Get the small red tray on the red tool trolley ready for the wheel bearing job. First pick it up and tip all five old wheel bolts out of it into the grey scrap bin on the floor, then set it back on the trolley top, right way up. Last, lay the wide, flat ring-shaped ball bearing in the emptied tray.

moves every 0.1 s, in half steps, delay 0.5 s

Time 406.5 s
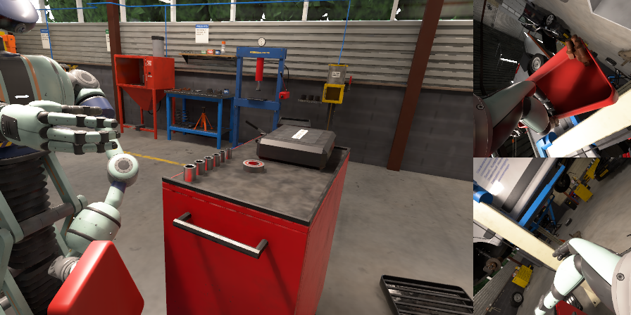C518 R446519359581502558558505419096t515488623i521606624m504606625r487607622e348587345 L442610372590456506499512599000t516462623i520450623m504443624r489440621e408581457

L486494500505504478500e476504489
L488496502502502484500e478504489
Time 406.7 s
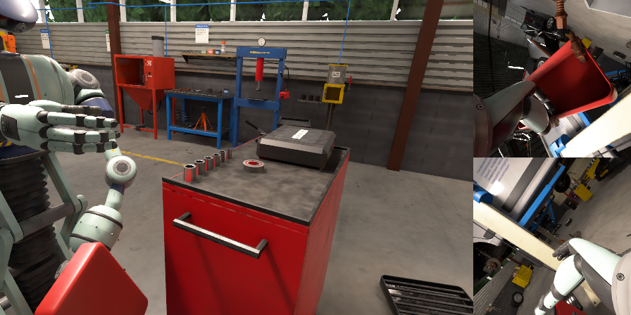C518 R446519359581502558558505419096t515488623i521606624m504606625r487607622e348587345 L441609371583445502503508600000t517462623i521450623m504443624r488441621e406584458

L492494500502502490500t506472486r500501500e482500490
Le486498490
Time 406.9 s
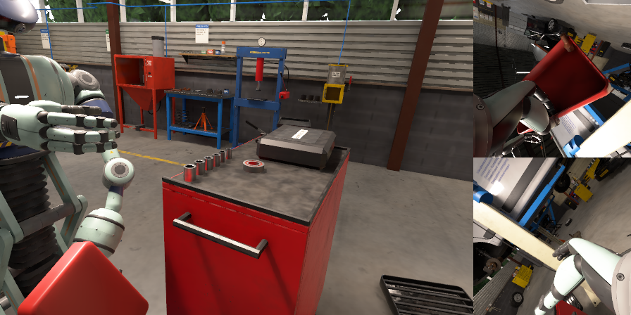C518 R446519359581502558558505419096t515488623i521606624m504606625r487607622e348587345 L439609370575434498507504600000t518461623i521448623m504444624r488443620e404586458

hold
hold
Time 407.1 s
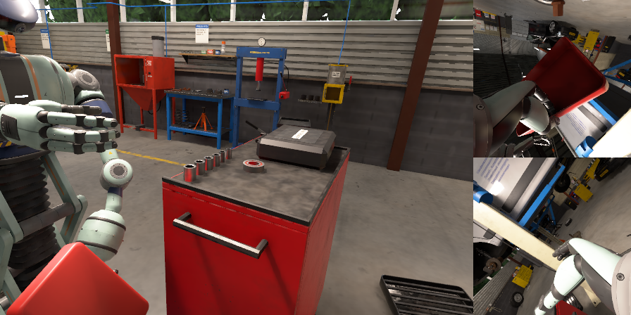C518 R446519359581502558558505419096t515488623i521606624m504606625r487607622e348587345 L438608369569427494509500600000t519460623i521448623m504444623r488444620e402587458

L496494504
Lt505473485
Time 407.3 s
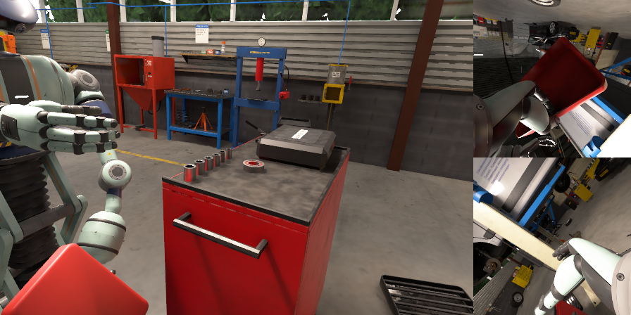C518 R446519359581502558558505419096t515488623i521606624m504606625r487607622e348587345 L437608369565424492509498600000t519460623i521448623m504444623r488445619e401588458

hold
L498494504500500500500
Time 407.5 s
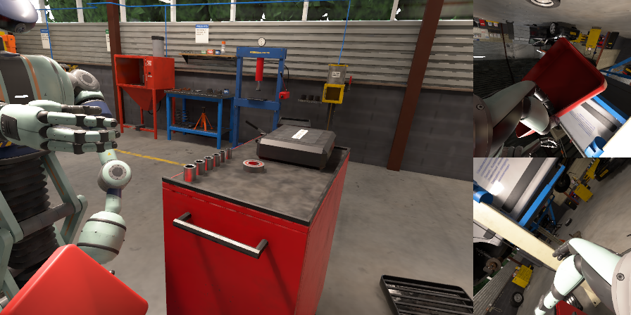C518 R446519359581502558558505419096t515488623i521606624m504606625r487607622e348587345 L437609369564424491510497599000t518460623i521447623m504444623r488444620e400588458

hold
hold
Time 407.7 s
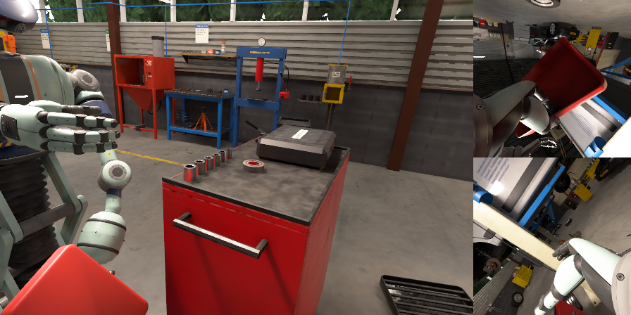C518 R446519359581502558558505419096t515488623i521606624m504606625r487607622e348587345 L437609369564424491510497599000t518460623i521447623m504444623r488444620e400588458

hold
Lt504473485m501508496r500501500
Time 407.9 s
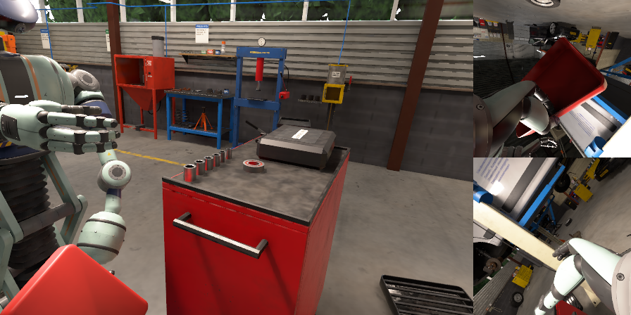C518 R446519359581502558558505419096t515488623i521606624m504606625r487607622e348587345 L437609369564424492510497599000t518460623i521447623m504444623r488444620e400588458

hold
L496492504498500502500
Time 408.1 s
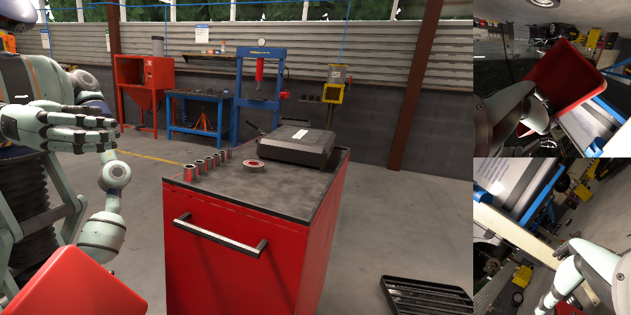C518 R446519359581502558558505419096t515488623i521606624m504606625r487607622e348587345 L437609369564424491510497599000t518460623i521447623m504444623r488444620e401588458

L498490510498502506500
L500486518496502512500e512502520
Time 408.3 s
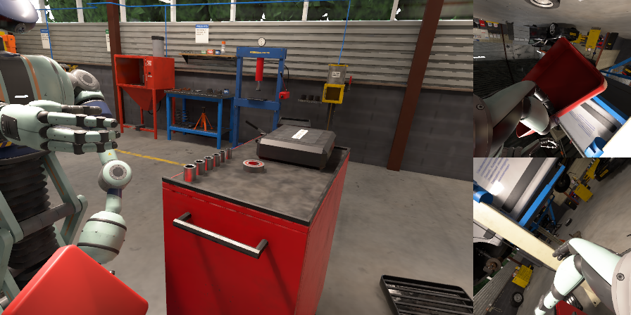C518 R446519359581502558558505419096t515488623i521606624m504606625r487607622e348587345 L437609369564424491510497599000t518460623i521447623m504444623r488444620e401588458

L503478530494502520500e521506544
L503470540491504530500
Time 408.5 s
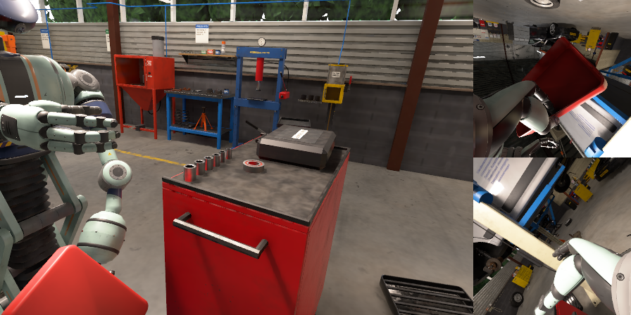C518 R446519359581502558558505419096t515488623i521606624m504606625r487607622e348587345 L437609369564424491510497599000t518460622i521448623m504444623r488444620e401588458

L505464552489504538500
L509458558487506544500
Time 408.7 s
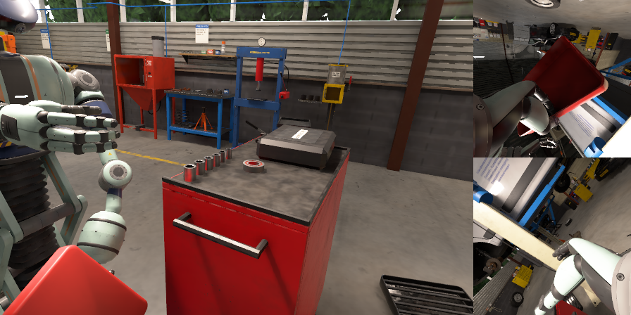C518 R446519359581502558558505419096t515488623i521606624m504606625r487607622e348587345 L437608369566425491510497599000t518460622i521448623m505444623r488443620e402588460

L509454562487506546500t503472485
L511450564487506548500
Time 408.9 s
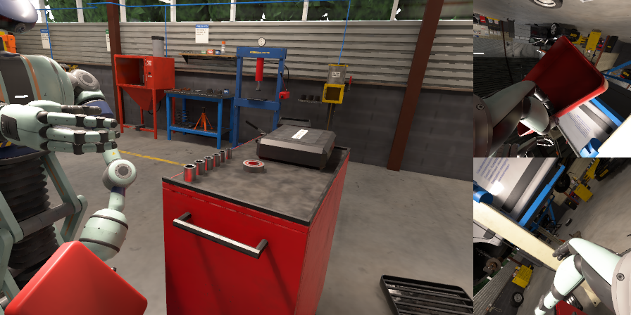C518 R446519359581502558558505419096t515488623i521606624m504606625r487607622e348587345 L437607371569428492511499599000t517460622i521448623m505444623r488443620e403588462

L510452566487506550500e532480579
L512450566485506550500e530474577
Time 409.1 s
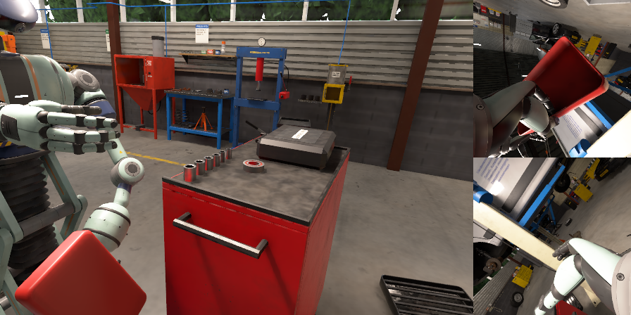C518 R446519359581502558558505419096t515488623i521606624m504606625r487607622e348587345 L438605376577437493512503599000t517460622i521448623m505444623r488443620e407589470

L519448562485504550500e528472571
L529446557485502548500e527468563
